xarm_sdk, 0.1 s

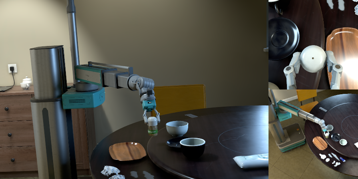R 474 -710 906, 15 -66 -74, -98 -22 0, 42. Camera 528 -2412 1349, -7 98 -17, 100 6 -6
arm.set_servo_cartesian([473.5, -710.2, 905.6, -179.8, -42.2, -77.7])
arm.set_gripper_position(512)

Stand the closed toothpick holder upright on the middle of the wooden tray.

arm.set_servo_cartesian([423.2, -716.8, 905.4, -180.5, -42.1, -79.7])
arm.set_gripper_position(438)
